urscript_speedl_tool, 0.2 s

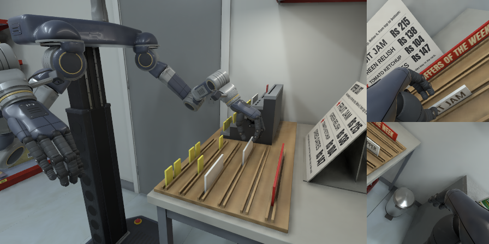R -259 203 383, 0 100 0, 88 0 -47, 96, tips 15 -12 123, 21 106 124, 4 106 125, -13 107 122, -28 104 102. L 230 285 723, 7 100 -3, -87 7 48, 21, tips 15 -29 125, 24 -64 125, 6 -64 125, -10 -40 66, -21 -39 59. Base. Camera 378, -1 29 96, 100 3 0

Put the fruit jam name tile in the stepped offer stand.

speedl(in_tool([0.000, 0.000, 0.000, 0.00, 0.00, 0.00]), a=5) # right
rq_move(0) # right
set_thumb([0.000, 0.000, 0.000]) # right
set_index([0.000, 0.000, 0.000]) # right
set_middle([0.000, 0.000, 0.000]) # right
set_ring([0.000, 0.000, 0.000]) # right
set_little([0.000, 0.000, 0.000]) # right
speedl(in_tool([0.003, -0.002, 0.038, 0.00, 0.00, 0.00]), a=5) # left
rq_move(221) # left
set_thumb([0.000, -0.037, -0.005]) # left
set_index([0.000, 0.020, 0.000]) # left
set_middle([0.000, 0.025, 0.000]) # left
set_ring([0.000, 0.000, 0.000]) # left
set_little([0.000, 0.000, 0.000]) # left
set_base([0.000, 0.000, 0.00])
